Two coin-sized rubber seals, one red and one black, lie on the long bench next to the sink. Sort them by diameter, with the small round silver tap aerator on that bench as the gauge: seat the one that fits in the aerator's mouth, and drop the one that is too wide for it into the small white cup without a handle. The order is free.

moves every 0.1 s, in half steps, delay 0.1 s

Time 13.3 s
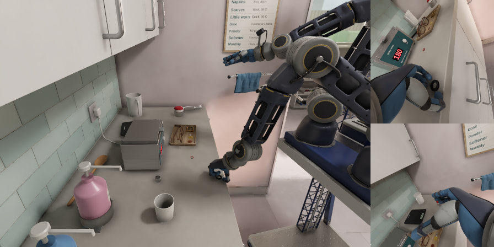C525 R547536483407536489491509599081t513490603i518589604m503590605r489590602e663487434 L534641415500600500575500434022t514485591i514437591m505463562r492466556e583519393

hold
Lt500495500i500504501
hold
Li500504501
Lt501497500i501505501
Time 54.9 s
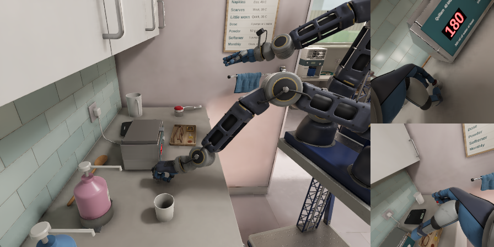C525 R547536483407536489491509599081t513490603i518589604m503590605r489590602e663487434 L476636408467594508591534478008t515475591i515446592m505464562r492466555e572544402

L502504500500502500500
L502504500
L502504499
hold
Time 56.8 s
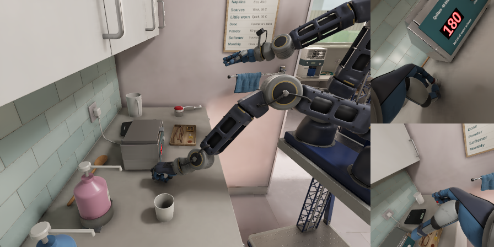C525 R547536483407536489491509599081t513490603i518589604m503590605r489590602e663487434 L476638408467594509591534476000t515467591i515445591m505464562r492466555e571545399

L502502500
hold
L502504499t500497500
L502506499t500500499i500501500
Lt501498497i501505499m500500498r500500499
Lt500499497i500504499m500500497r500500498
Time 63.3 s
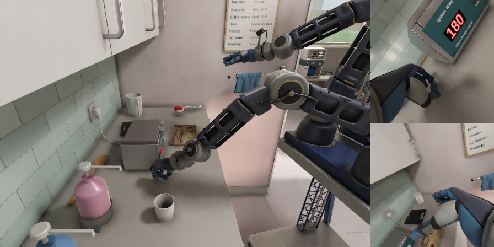C525 R547536483407536489491509599081t513490603i518589604m503590605r489590602e663487434 L476634408477597506594524475000t515466588i514444591m506463557r492466551e571541393

Li500500499
L504500501
L506506499
L508510500
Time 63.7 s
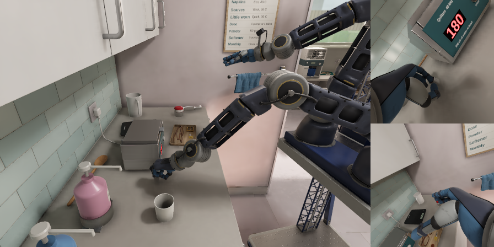C525 R547536483407536489491509599081t513490603i518589604m503590605r489590602e663487434 L476635408477597506594524475000t515466588i515444590m506463557r492466551e571541393

L508512500
L508510500i500501500
L506508499
L504506501
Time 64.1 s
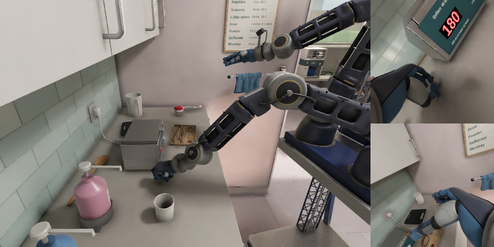C525 R547536483407536489491509599081t513490603i518589604m503590605r489590602e663487434 L477637408477597506594524475000t515466588i515445590m506463557r492466551e571542395

L502504500
hold
hold
Li500499500
Lt500507501i499494500m500500501r500500501
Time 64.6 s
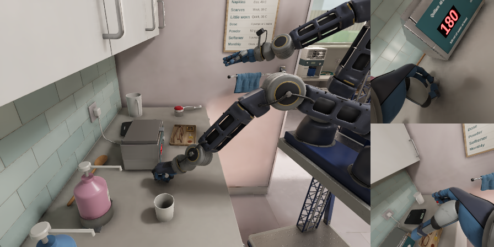C525 R547536483407536489491509599081t513490603i518589604m503590605r489590602e663487434 L477638408477597506594524475000t515466588i515445590m506463557r492466551e571543395

Lt499511502i498492501m500500503r500500503
L504496499t499511502i498491501m500500504
L506496499t500508501i499494501r500501503
L506496499i499496500
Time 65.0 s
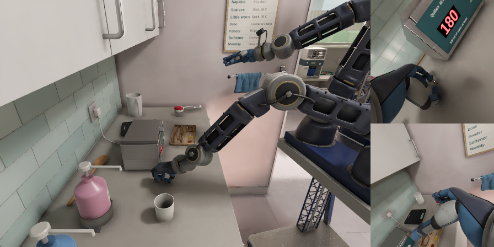C525 R547536483407536489491509599081t513490603i518589604m503590605r489590602e663487434 L478638408477597506594524475011t514475590i514438591m506463560r492466553e571543396

Lm500500501r500500502
L502494500t500501500
L502492500i500501500
L502492500i500502500
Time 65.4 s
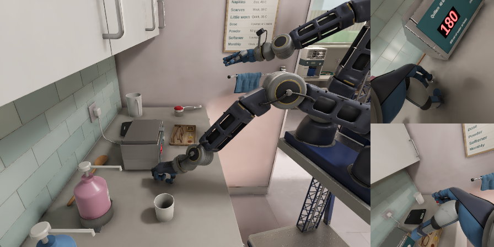C525 R547536483407536489491509599081t513490603i518589604m503590605r489590602e663487434 L478638408477597506594524475018t515479590i513434591m506463562r492466555e571542396

Li500503500
L502496499
Li500502500
hold
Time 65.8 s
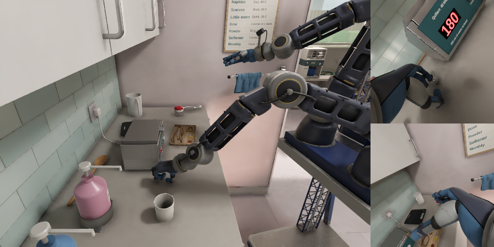C525 R547536483407536489491509599081t513490603i518589604m503590605r489590602e663487434 L478637408477597506594524475017t514479590i513437591m506463562r492466556e571542396

Li500501500
hold
hold
L504498501
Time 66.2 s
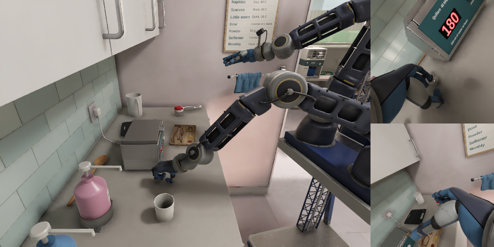C525 R547536483407536489491509599081t513490603i518589604m503590605r489590602e663487434 L478637408477597506594524475016t514479590i514438591m506463562r492466556e571542395

L508502500501500504500
L511504498502500509500
L511504498502500509500
L509504498501500506500i500501501
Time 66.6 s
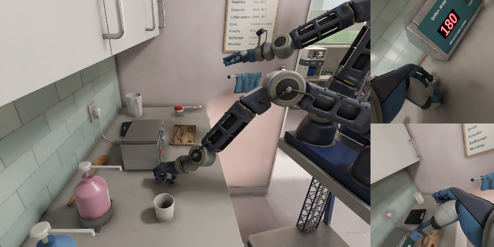C525 R547536483407536489491509599081t513490603i518589604m503590605r489590602e663487434 L479638408473596507593528476016t514479590i514438591m506463562r492466556e572542398

L504504499
L502504500
L498504501
L496504501
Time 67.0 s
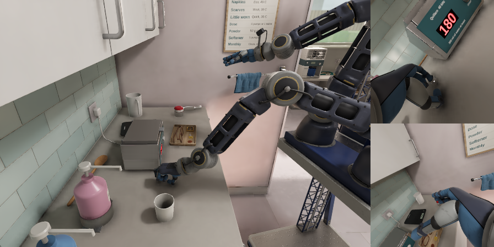C525 R547536483407536489491509599081t513490603i518589604m503590605r489590602e663487434 L480638408471595507592530476016t514479590i514439592m506463562r492466556e572543400

L496502501i499500500
L496504501500500500500i500499500
L498502501
L502500500
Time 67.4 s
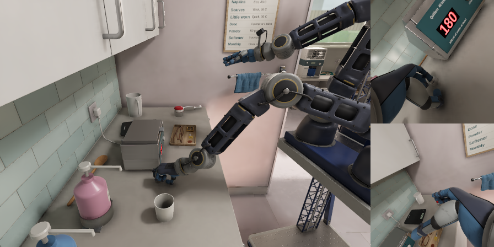C525 R547536483407536489491509599081t513490603i518589604m503590605r489590602e662487434 L478639408471595508592530476016t514479590i514438591m506463562r492466556e572544400

L502496500
L500494500
L500492500
L500490500i500501500
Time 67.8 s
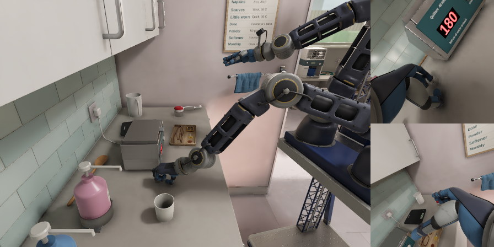C525 R547537483407536489491509599081t513490603i518589604m503590605r489590602e662487434 L478639408471595508592530476016t514479590i514438592m506463562r492466556e572544400

Li501504500
hold
Li500503500
L502496500
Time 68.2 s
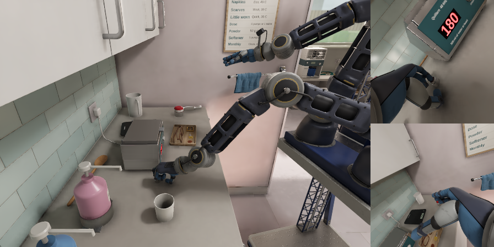C525 R547536483407536489491509599081t513490603i518589604m503590605r489590602e663487434 L478638408471595508592530476014t514479590i514441592m506463562r492466556e572543399

hold
hold
L502496500
L502492500
L502486500
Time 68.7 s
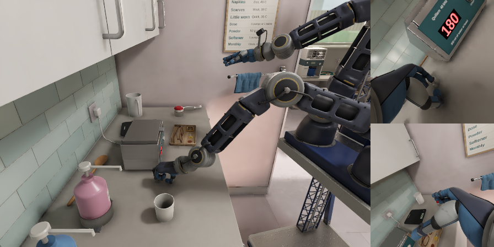C525 R547536483407536489491509599081t513490603i518589604m503590605r489590602e663487434 L478637408471595508592530476014t514479590i514442592m506463562r492466556e572543399

L502482499
L502480499
L502482500
L502488500
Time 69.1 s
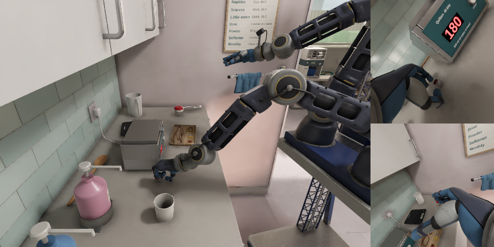C525 R547536483407536489491509599081t513490603i518589604m503590605r489590602e663487434 L478634408471595508592530476014t514479590i514442592m506463562r492466556e573541399

L502494499
hold
hold
hold
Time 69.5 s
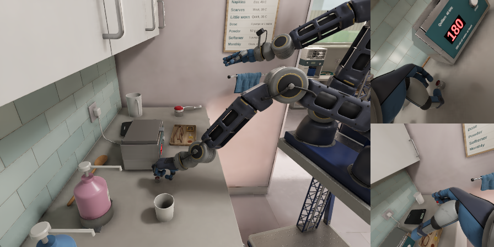C525 R547536483407536489491509599081t513490603i518589604m503590605r489590602e663487434 L478633408471595508592530476014t514479590i514442592m506463562r492466556e573539398

L500506500
L499512498
L499516498
L500514498
L500510500
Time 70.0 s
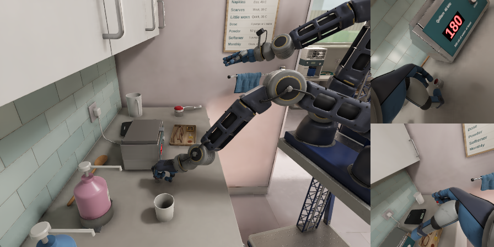C525 R547536483407536489491509599081t513490603i518589604m503590605r489590602e663487434 L477635408471595508592530476014t514479590i514442592m506463562r492466556e572542398

L500508500
L502506500
L502504499
L502504500
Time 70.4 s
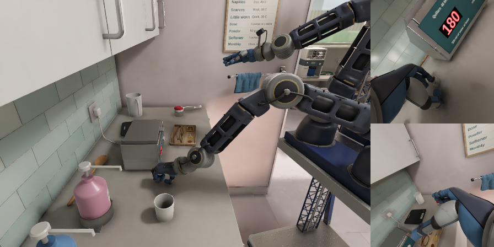C525 R547536483407536489491509599081t513490603i518589604m503590605r489590602e663487434 L477638407471595508592530476014t514479590i514442591m506463562r492466556e571544398

L502506500
hold
L504502499
L504498499i500499501
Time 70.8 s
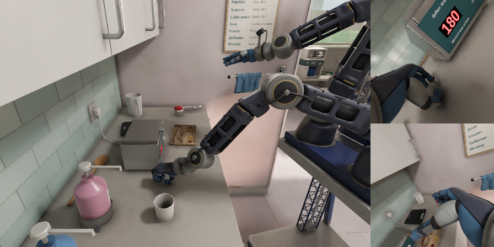C525 R547536483407536489491509599081t513490603i518589604m503590605r489590602e662486434 L477638407471595508592530476014t514479590i514442591m506463562r492466556e571544398

L504492501
L502486500
L502480500
L502480499
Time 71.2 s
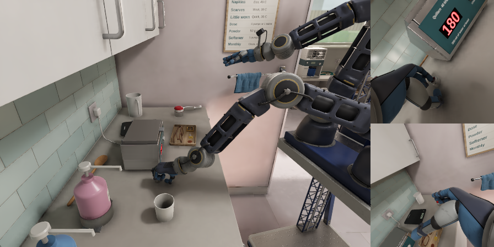C525 R547537483407536489491509599081t513490603i518589604m503590605r489590602e662487434 L477637407471595508592530476014t514479590i514441592m506463562r492466556e571543398

L502484500
L502488500
hold
hold
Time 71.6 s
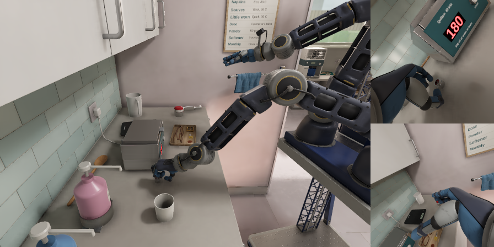C525 R547536483407536489491509599081t513490603i518589604m503590605r489590602e663487434 L477634407471595508592530476014t514479590i514441592m506463562r492466556e572541397

hold
L502488500t498511501i498489500
L502474500t498516508i498480511
L505452497501498504500t499521512i499472512
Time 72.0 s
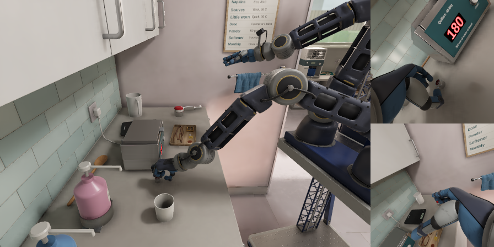C525 R547536483407536489491509599081t513490603i518589604m503590605r489590602e663487434 L477633407471595508592530476017t514481591i514440592m506463562r492466556e572540397

L510432494502496509500t501523511i500481510e525454514
L520416486503492513500t502516506e538442530
L532408477502488519500t500509501i501498500e547436536
L540408469501486521500t499504500e550434531
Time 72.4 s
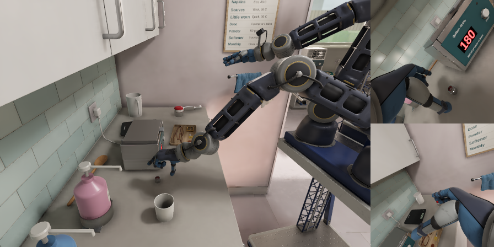C525 R547537483407536489491509599081t513490603i518589604m503590605r489590602e663487434 L479620406465593508591536479057t514507604i512412604m506463562r492466556e578530400

L546412464503486521500e552438525
L551416459503486521500
L551420459503486521500
L548430462502488519500
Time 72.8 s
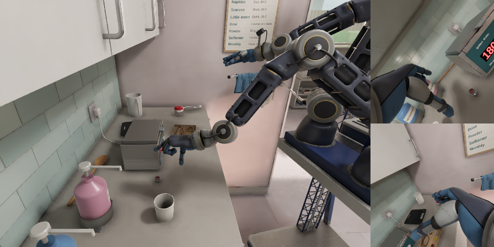C525 R547536483407536489491509599081t513490603i518589604m503590605r489590602e663487434 L488600398450586505586550489061t513511603i513411604m506463562r492466556e589516406

L541442467502490517500
L528460478502492511500
L517478488501496506500
L510488494
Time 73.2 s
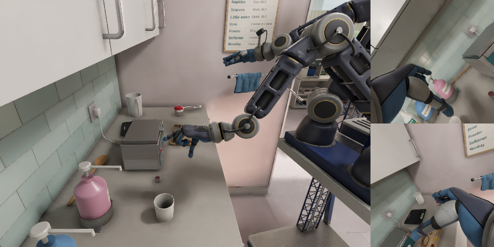C525 R547536483407536489491509599081t513490603i518589604m503590605r489590602e662487434 L496588391440580502580560497061t513511603i513411604m506463562r492466556e598508405

hold
hold
hold
hold
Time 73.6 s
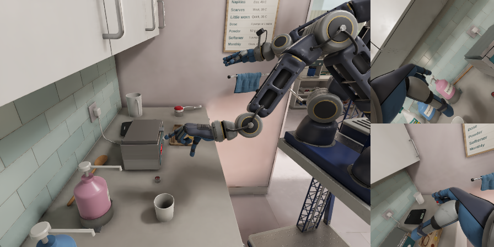C525 R547536483407536489491509599081t513490603i518589604m503590605r489590602e662487434 L497586390439579502579561497061t513511603i513411604m506463562r492466556e598507405

hold
hold
hold
hold
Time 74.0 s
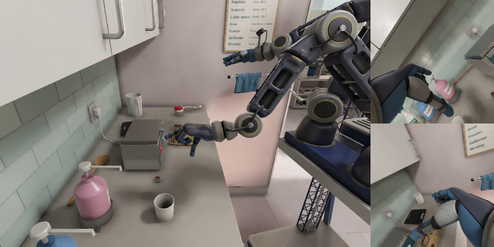C525 R547536483407536489491509599081t513490603i518589604m503590605r489590602e663487434 L497586390439579502579561497061t513511603i513411604m506463562r492466556e598507405

hold
hold
hold
hold
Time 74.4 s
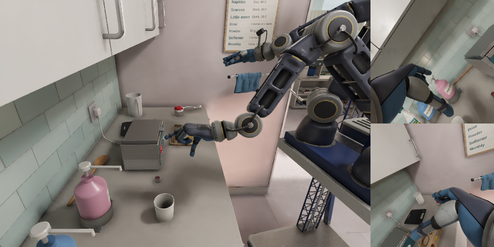C525 R547536483407536489491509599081t513490603i518589604m503590605r489590602e663487434 L497586390439579502579561497061t513511603i513411604m506463562r492466556e598507405

done
